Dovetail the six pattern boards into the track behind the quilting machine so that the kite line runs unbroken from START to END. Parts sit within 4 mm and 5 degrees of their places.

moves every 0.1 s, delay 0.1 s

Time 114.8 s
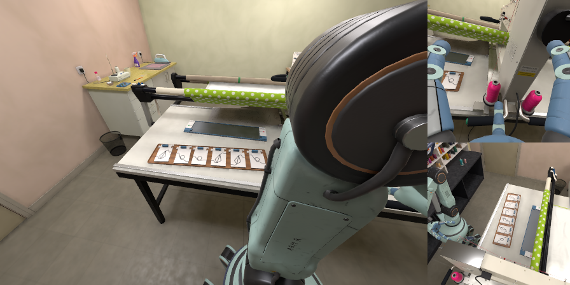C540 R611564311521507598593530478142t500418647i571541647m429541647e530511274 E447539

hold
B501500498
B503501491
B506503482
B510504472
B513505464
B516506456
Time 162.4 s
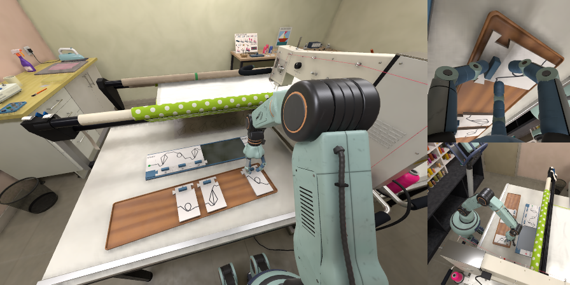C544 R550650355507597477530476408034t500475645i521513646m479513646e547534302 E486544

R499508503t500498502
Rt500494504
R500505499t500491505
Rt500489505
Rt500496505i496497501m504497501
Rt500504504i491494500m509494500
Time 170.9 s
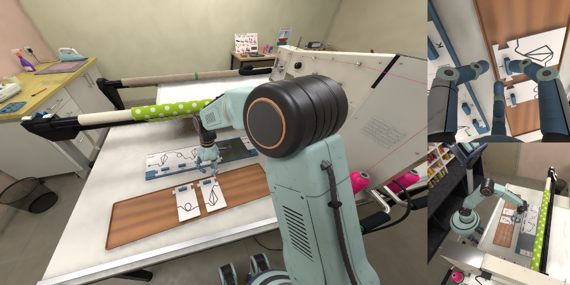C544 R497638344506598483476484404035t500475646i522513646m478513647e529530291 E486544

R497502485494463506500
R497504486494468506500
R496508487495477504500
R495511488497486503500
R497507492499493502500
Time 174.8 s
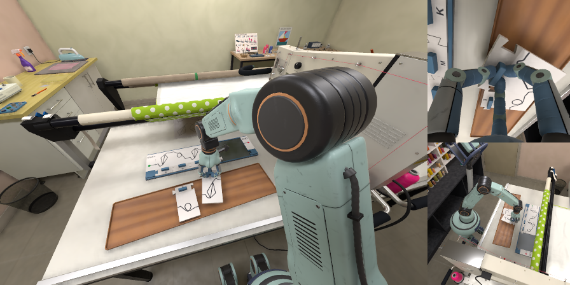C544 R498640345500600495490495401012t500488643i512509644m489509644e532526287 E486544

R515496521501549499500
R516499521500549499500
R515500520500550499500
R514500520500550499500
R515499521501551499500
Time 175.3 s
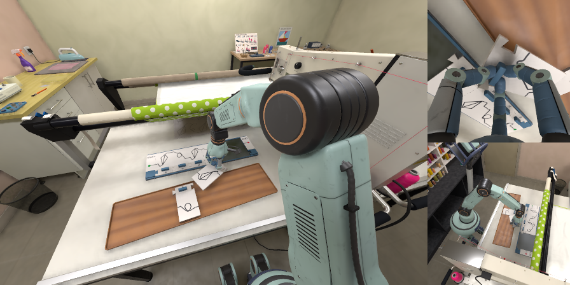C544 R507639356497600498414497448011t500488643i511509644m489509644e535528292 E486544

R515500520501550499500
R515500520501550500500
R515500521501551500500
R514500521501550500500
R514501520500549500500
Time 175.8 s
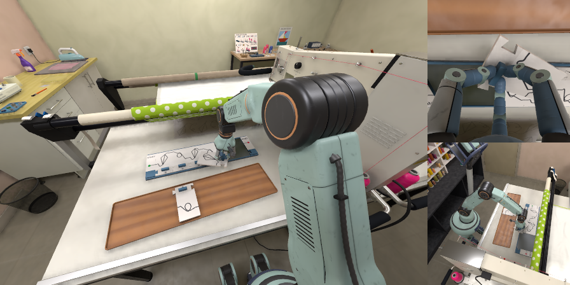C544 R515638368497600501408497540011t500488643i511509644m489509644e537531297 E486544

R514502519500546500500
R513505517501540499500
R511508515501534499500
R510512514501527500500
R509514512501519500500
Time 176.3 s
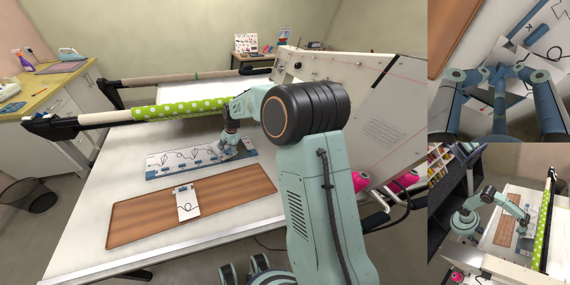C544 R522641377499600503461497592011t500488643i511509644m489509644e539537303 E486544

R505510507500510500500
hold
hold
R500499499
hold
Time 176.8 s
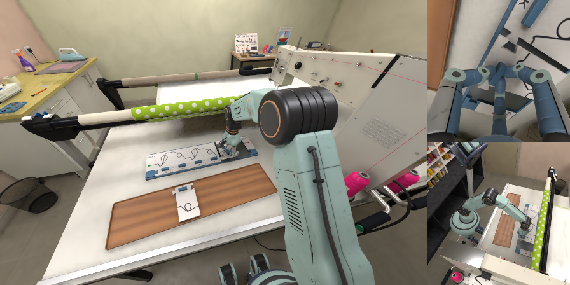C544 R523645380500600503474497596011t500488643i511509643m489509644e539539305 E486544

hold
R498502499503499501500
R497505498505499502500
R497507498
R498507500
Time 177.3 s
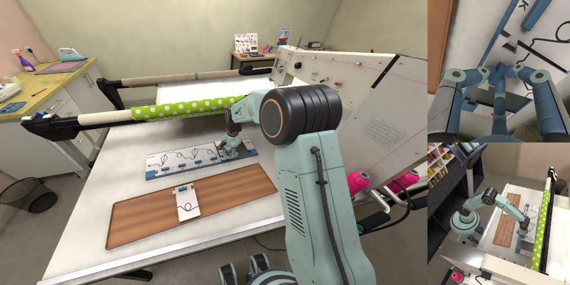C544 R522647379498600507473493596011t500488643i511509643m489509644e539538304 E486544

R497505502
R497502502
R498502500502500501500
R499504499504500501500
R501505499505500501500
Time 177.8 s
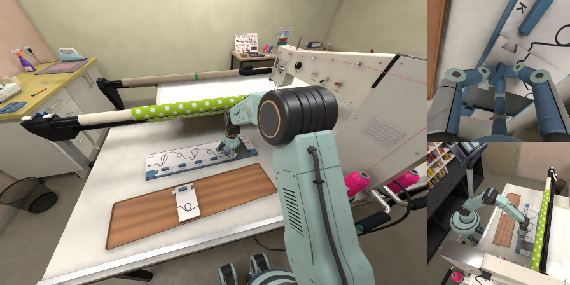C544 R521649380497599510473490596011t500488643i511509643m489509644e538538304 E486544

R501505499504500501500
hold
R500501500501500501500
R500501500
hold
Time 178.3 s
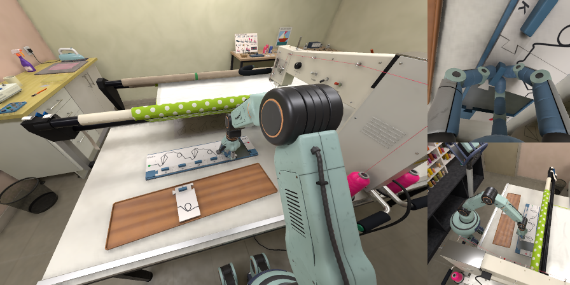C544 R522650380496599513473486595011t500488643i511509643m489509644e539537303 E486544

Rt500521487i473481477m528481476
Rt500514492i480486485m520486485
R500500500t500499500i497495497m503495497
R500499501t500488503i510503502m490503502
Rt500487504i512504503m488504503
R500499500t500487504i512505503m488505503
R500498499t500488504i506503502m494503502
R500497500t500490503m498501500
